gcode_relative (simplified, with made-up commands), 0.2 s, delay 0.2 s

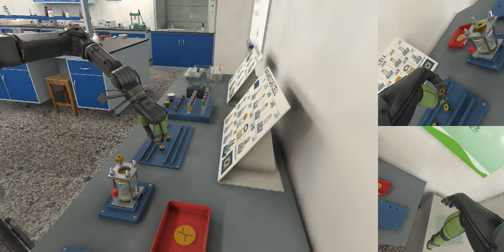R 502 -148 423, 0 0 -100, 100 0 0, 96, tips 15 -12 123, 21 106 124, 4 106 125, -13 107 122, -28 104 102. L 424 451 82, 10 9 -99, -98 18 -8, 11, tips 15 -34 124, 24 -59 125, 6 -61 126, -9 -41 57, -21 -41 52. Base. Camera 787 -55 467, -38 79 -48, 90 44 1

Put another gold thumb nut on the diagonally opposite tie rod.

T1 G91 G1 X0.2 Y0.3 Z-0.1
T2 G91 G1 X3.9 Y-18.4 Z32.5 A-0.1 B0.0 C17.0 S0.0
